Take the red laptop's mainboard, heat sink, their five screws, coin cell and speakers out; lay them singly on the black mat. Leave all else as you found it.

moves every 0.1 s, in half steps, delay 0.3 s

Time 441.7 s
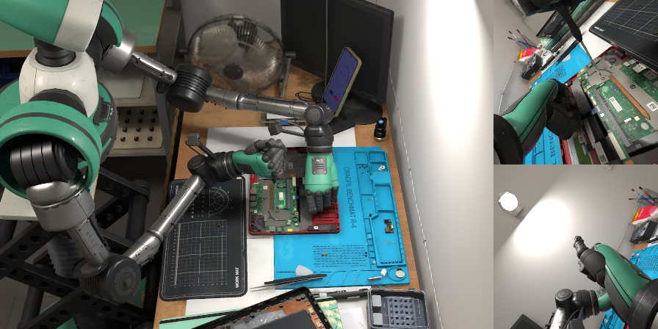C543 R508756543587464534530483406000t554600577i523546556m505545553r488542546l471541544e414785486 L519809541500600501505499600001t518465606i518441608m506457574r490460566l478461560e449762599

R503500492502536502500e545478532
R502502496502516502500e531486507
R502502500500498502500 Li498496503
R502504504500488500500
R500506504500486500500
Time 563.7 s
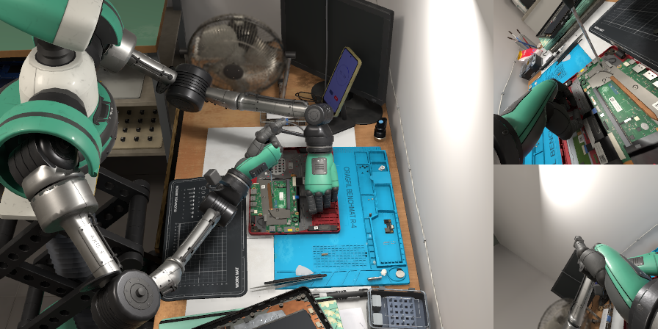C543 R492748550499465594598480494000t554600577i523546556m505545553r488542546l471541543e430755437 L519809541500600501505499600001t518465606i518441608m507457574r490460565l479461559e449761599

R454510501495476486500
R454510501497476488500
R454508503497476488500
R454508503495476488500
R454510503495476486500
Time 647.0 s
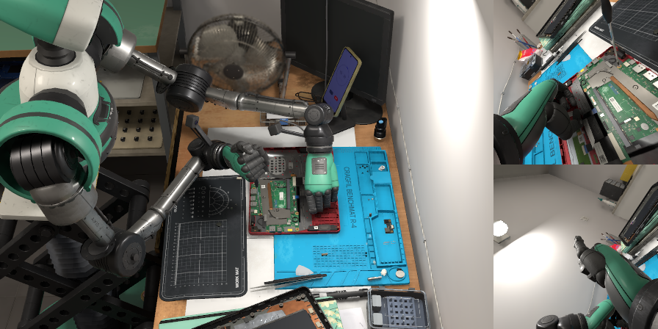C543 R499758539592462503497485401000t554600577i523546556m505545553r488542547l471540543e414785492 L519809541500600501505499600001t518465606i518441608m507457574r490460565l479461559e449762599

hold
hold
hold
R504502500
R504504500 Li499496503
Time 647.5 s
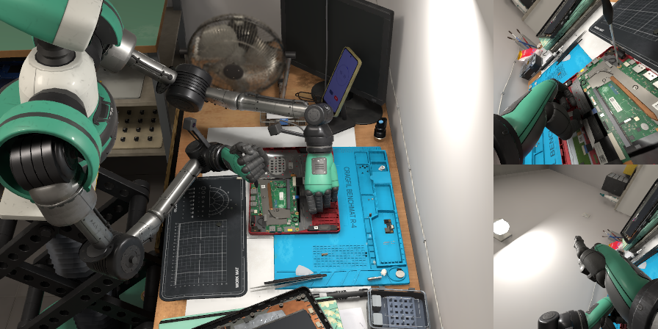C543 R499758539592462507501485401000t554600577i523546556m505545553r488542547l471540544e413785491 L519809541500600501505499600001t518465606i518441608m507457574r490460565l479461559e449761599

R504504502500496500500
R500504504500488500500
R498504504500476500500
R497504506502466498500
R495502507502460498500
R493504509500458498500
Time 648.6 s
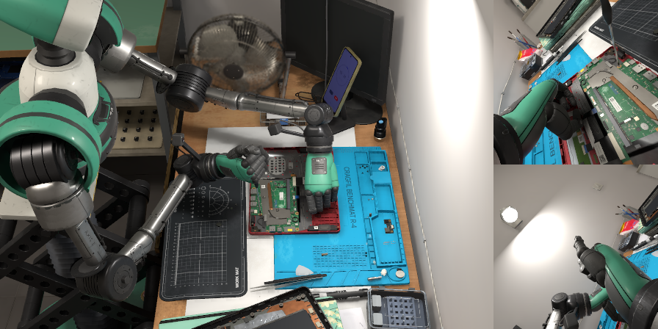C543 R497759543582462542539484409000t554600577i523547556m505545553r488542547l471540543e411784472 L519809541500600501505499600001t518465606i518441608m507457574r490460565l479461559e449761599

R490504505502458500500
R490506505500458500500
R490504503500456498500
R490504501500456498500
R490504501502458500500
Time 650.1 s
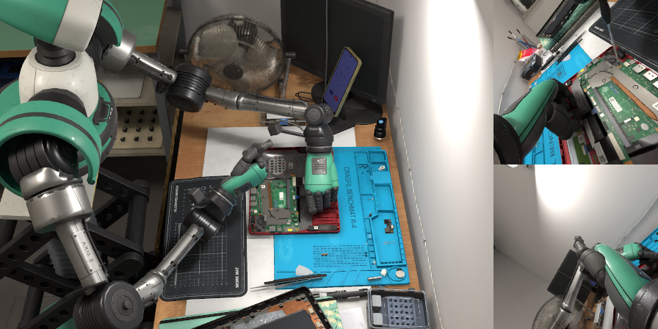C543 R485758547500462593598483493000t554600577i523547556m505545553r488542547l471540543e424758436 L519809541500600501505499600001t518465606i518441608m507457574r490460565l479461559e449761599

R495504490502458500500
R493504493502458500500
R493504493500456500500
R495504490500456500500
R497502490500458502500
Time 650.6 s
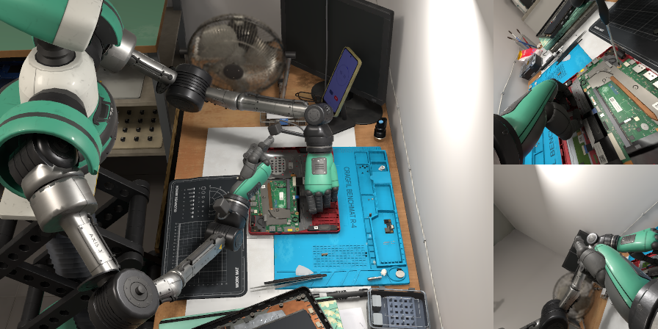C543 R482758545468462587595483527000t554600577i523547556m505545553r488542547l471540543e433749435 L519809541500600501505499600001t518465606i518441608m507457574r490460565l479461559e449761599

R495502490500458502500
R497504490500458500500
R497504490502456500500
R499502490500456500500
R499504490500458502500
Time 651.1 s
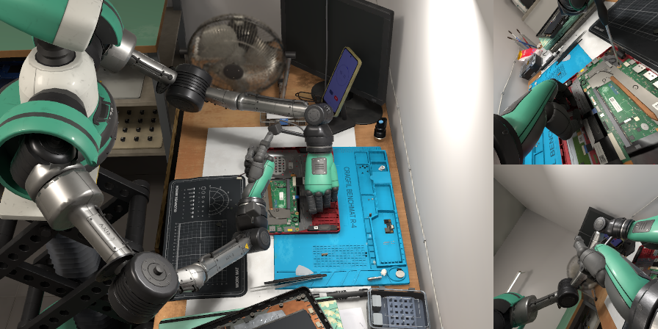C543 R479758542439463570579483559000t554600577i523547556m505545553r488542547l471540543e443744439 L519809541500600501505499600001t518465606i518441608m507457574r490460565l479461559e449762599

R501504490500458502500
R499504488502458500500
R501502488502458500500
R503502490500458502500
R503504492500462502500
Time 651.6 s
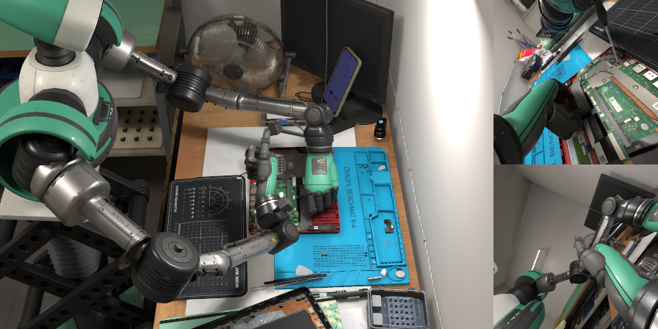C543 R477758538418463544552484584000t554600577i523547556m505545553r488542547l471540544e451742449 L519809541500600501505499600001t518465606i518441608m507457574r490460565l479461559e449761599

R501504494500470500500
R502502496500480500500
hold
hold
R502500500500500500500 Li499496504
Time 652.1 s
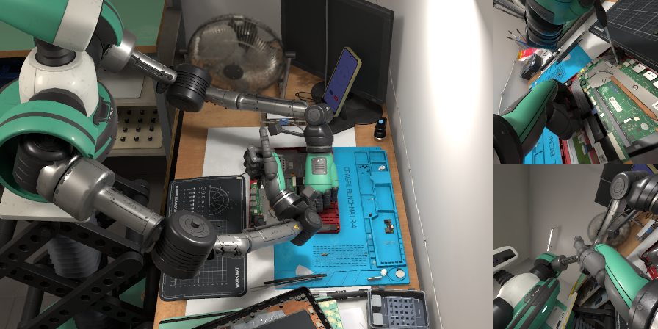C543 R477758534408464518525484595000t554600577i523547556m505545553r488542547l471540544e457742460 L519809541500600501505499600001t518465606i518441608m507457574r490460565l479461559e449761599

R502494500500500502500
R502488500502500502500
R500490502502508502500m500502499l500501499
R501494506502520502500
R501500512500538502500
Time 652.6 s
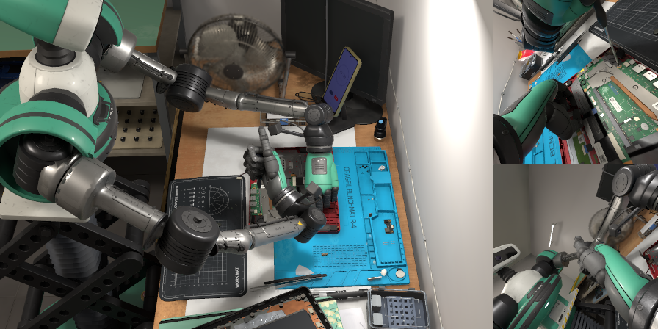C543 R477758534408463516523484596000t554600577i523547556m505545553r488542547l471540543e457742460 L519809541500600501505499600001t518465606i518441608m507457574r490460565l479461559e449762599

R504500518500552502500
R506500521500568500500i500501500m500501500r500501502l500500502
R509498525500582500500i500501499 Li499496503
R513498525500590502500r500501501
R514500523500592502500l500501501
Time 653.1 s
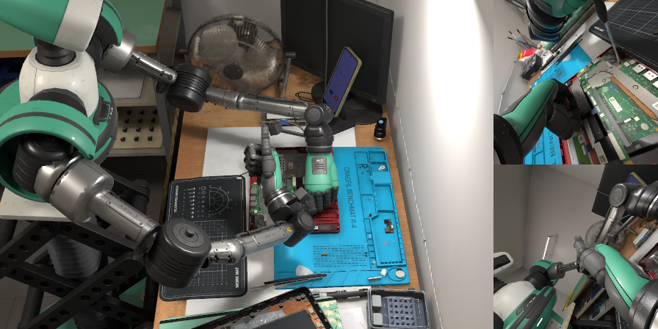C543 R477757537415462536544483588000t554600577i523547556m505545553r488542547l471540543e453742451 L519809541500600501505499600001t518465606i518441608m507457574r490460565l479461559e449762599

R518500520500592502500i501502498m500502498r499501497l500501499e418548464
R518500518500590502500m500503498r499502497l500502497e416564484
R520498516500590504500e411586511
R521500512500590504500i500502499e405604538
R525500506500592502500e406610568
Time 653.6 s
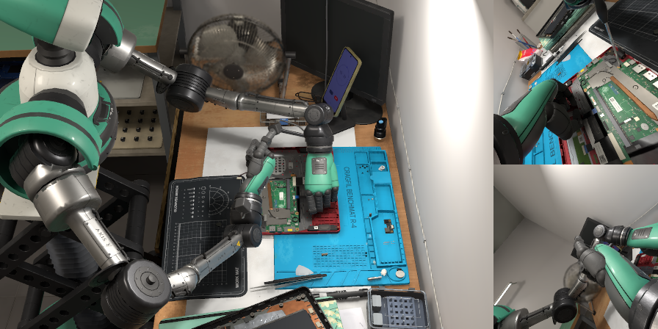C543 R483756546468461587595482527000t554600577i523546556m505544553r488542547l471540545e430753435 L519809541500600501505499600001t518465606i518441608m507457574r490460565l479461559e449761599

R526500499502594502500e415606593
R526500495502594504500
R525502491502594504500
R525504487500594504500
R523502486500594502500
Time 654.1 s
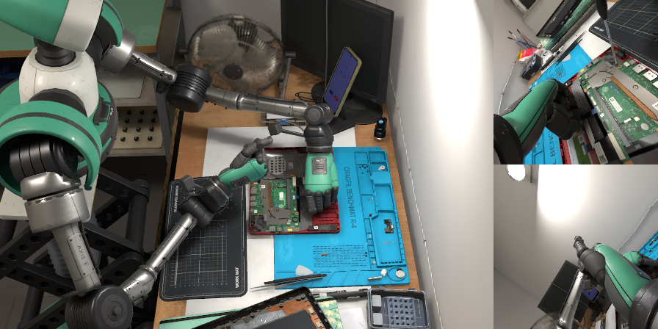C543 R491756548538461584586483453000t554600577i523546556m505545553r487542546l471541543e409777452 L519809541500600501505499600001t518465606i518441608m507457574r490460565l479461559e449762599

R518502482502592504500e495524649
R516502480502590502500
R512502481502580502500e528494618
R508500483502566502500e545486584
R505500487502548502500e549484547
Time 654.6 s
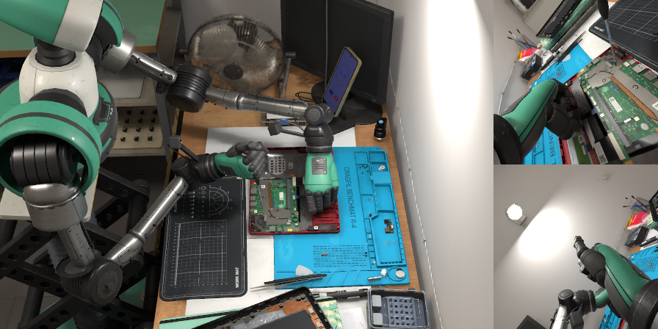C543 R498756542587461532528484405000t554600577i523546556m505545553r487542546l471541543e404787487 L519809541500600501505499600001t518465606i518441608m507457574r490460565l479461559e449762599

R503500492500532502500e545486524
R502502498500512500500e528492501
R500502502500496500500 Li499496502
R500504504502486500500e504504476
R500504504500486500500
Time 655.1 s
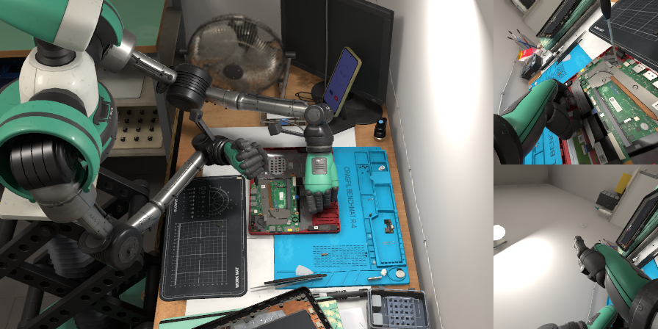C543 R499756537592462491484484403000t554600577i523546556m505545553r487542546l471541543e414784499 L519809541500600501505499600001t518465606i518441608m507457574r490460565l479461559e449761599

R500504502500490500500
hold
Li499496503
Li499496504
hold
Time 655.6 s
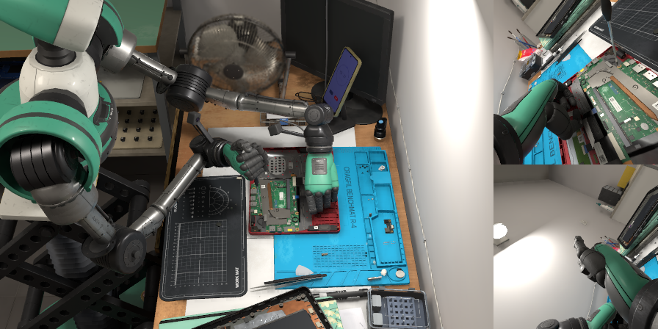C543 R499757538592461499492485401000t554600577i523546556m505545553r487542546l471541543e414785494 L519810541500600501505499600001t518465606i518441607m507456574r490460565l479461559e449762599

R502500500
R500502500
R498506500500496500500
R496508498500494500500
R498508500500492500500 Li499497504
R500506502500492500500
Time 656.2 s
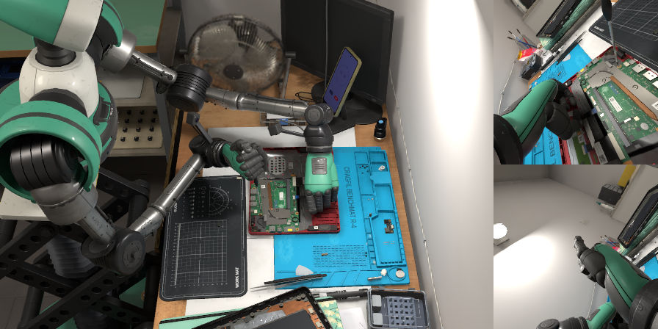C543 R499757538592461499492485401000t554600577i523546556m505545553r487542546l471541543e414785494 L519809541500600501505499600001t518465606i518441608m507456574r490460565l479461559e449762599

R500506502500494500500
R500506502500494500500
R502508502
R502508500500496500500
hold
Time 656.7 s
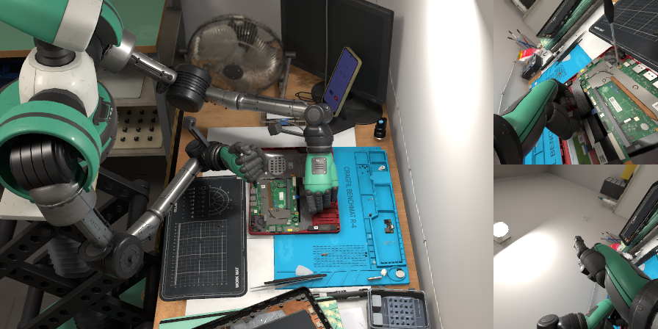C543 R498758539592461504498485401000t554600577i523546556m505545553r487542546l471541544e412785491 L519809541500600501505499600001t518465606i518441608m507457574r490460565l479461559e449762599

Li499496503
hold
R502506500
hold
R504504500 Li499496502
R504504502500496498500
R502504504500488498500
R498504504500478498500
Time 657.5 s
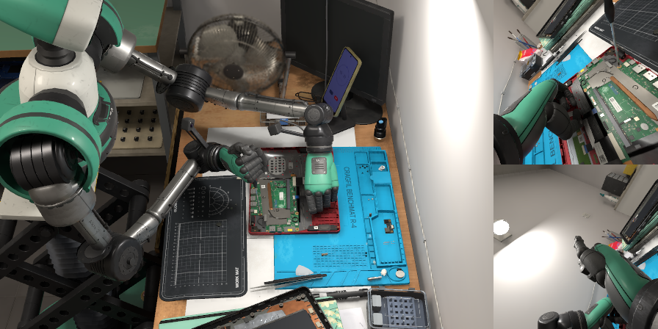C543 R498758539592462507501485401000t554600577i523546556m505545553r487542546l472541544e412786491 L519809541500600501505499600001t518465606i518441608m507457574r490460565l479461559e449762599

R496502504500468498500
R497504506500462498500
R495504507500458498500 Li499497503
R493504507500458498500
R493504507500458498500
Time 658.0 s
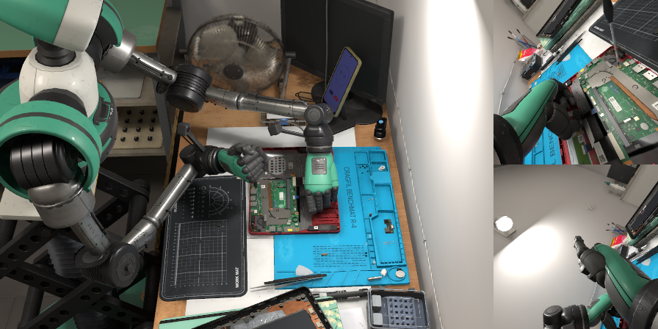C543 R498758541590462523518484403000t554600577i523546556m505545553r487542546l472541544e411786482 L519810541500600501505499600001t518465606i518441607m507456574r490460565l479461559e449762599

R493504507500458498500
R492504505500458500500
R492504505500456500500
R492502503502456498500
R492504503502458498500 Li499497504
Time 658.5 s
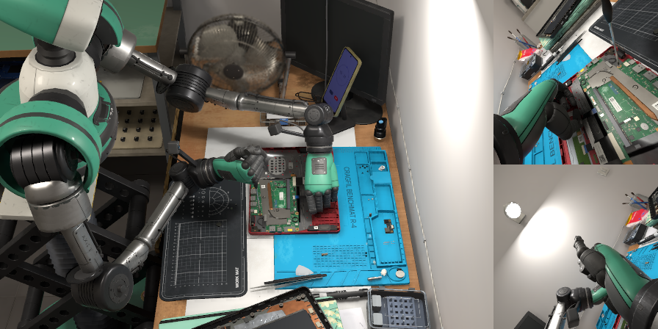C543 R495758544576462553551484415000t554600577i523546556m505545553r487542546l472541544e410783465 L519810541500600501505499600001t518465606i518441607m507456574r490460565l479461559e449762599

R492504503500458498500
R492504503500458500500
R492504501500458500500
R492504501500458500500
R492504501500458498500
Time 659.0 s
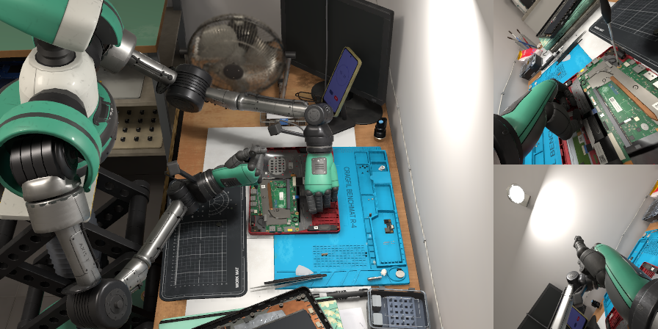C543 R492758546552461576578484439000t554600577i523546556m505545553r487542546l472541544e413775450 L519809541500600501505499600001t518465606i518441608m507457574r490460565l479461559e449762599

R492504499502456500500
R492504499502456500500
R492504497500458500500
R492504497500458500500 Li499496503
R494504497500458500500
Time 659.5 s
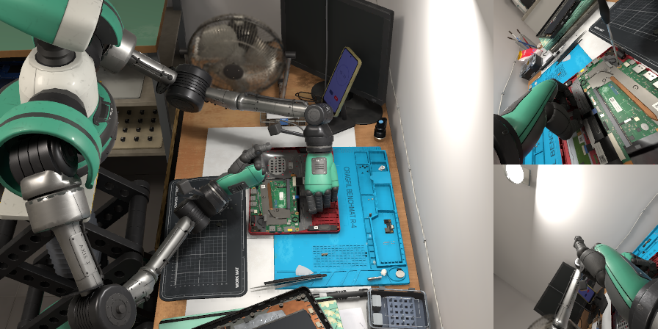C543 R488758546521461590594484471000t554600577i523546556m505545553r487542546l472541543e419765439 L519809541500600501505499600001t518465606i518441608m507457574r490460565l479461559e449762599

R494504497500458500500
R493504495500458500500
R495504494500458500500
R495504492502456500500
R495504492502456500500
